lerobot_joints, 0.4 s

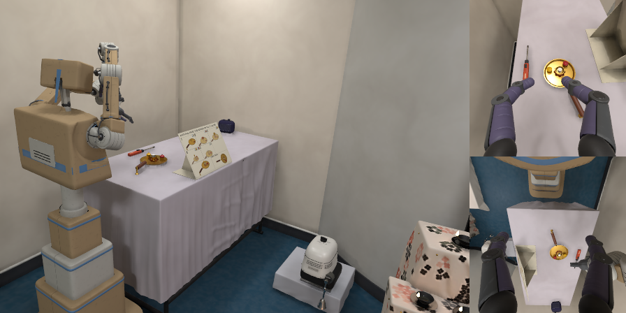R joints 161 -18 -131 50 15 105 156, 283 35 1421, 0 0 -100, 0 100 0, 126, tips 0 -74 146, 0 74 147. L joints 119 31 -104 104 -71 -22 -108, 561 224 1212, 74 0 -67, 0 -100 0, 45, tips 0 31 146, 0 -31 147. Torso joints 600. Base. Camera -912 -1465 1765, 81 49 -33, 53 -84 6
{"right_j1.pos": 160.8, "right_j2.pos": -17.5, "right_j3.pos": -131.0, "right_j4.pos": 49.9, "right_j5.pos": 15.3, "right_j6.pos": 104.8, "right_j7.pos": 155.9, "right_grip.pos": 100, "right_thumb_x.pos": 0.0, "right_thumb_y.pos": -74.4, "right_thumb_z.pos": 146.1, "right_index_x.pos": 0.0, "right_index_y.pos": 73.6, "right_index_z.pos": 146.7, "left_j1.pos": 119.3, "left_j2.pos": 30.6, "left_j3.pos": -103.5, "left_j4.pos": 104.0, "left_j5.pos": -71.2, "left_j6.pos": -21.5, "left_j7.pos": -108.2, "left_grip.pos": 36, "left_thumb_x.pos": 0.0, "left_thumb_y.pos": 31.2, "left_thumb_z.pos": 145.8, "left_index_x.pos": 0.0, "left_index_y.pos": -30.5, "left_index_z.pos": 146.7, "t1.pos": 600.2, "forward.pos": 0.0, "left.pos": 0.0, "turn_left.pos": 0.0}

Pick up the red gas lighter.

{"right_j1.pos": 161.0, "right_j2.pos": -17.2, "right_j3.pos": -131.1, "right_j4.pos": 50.4, "right_j5.pos": 15.4, "right_j6.pos": 104.6, "right_j7.pos": 155.9, "right_grip.pos": 100, "right_thumb_x.pos": 0.0, "right_thumb_y.pos": -74.4, "right_thumb_z.pos": 146.1, "right_index_x.pos": 0.0, "right_index_y.pos": 73.6, "right_index_z.pos": 146.8, "left_j1.pos": 119.4, "left_j2.pos": 30.3, "left_j3.pos": -103.5, "left_j4.pos": 103.9, "left_j5.pos": -71.3, "left_j6.pos": -21.5, "left_j7.pos": -107.9, "left_grip.pos": 36, "left_thumb_x.pos": 0.0, "left_thumb_y.pos": 31.3, "left_thumb_z.pos": 145.8, "left_index_x.pos": 0.0, "left_index_y.pos": -30.7, "left_index_z.pos": 146.7, "t1.pos": 600.2, "forward.pos": 15.6, "left.pos": 80.7, "turn_left.pos": 0.0}
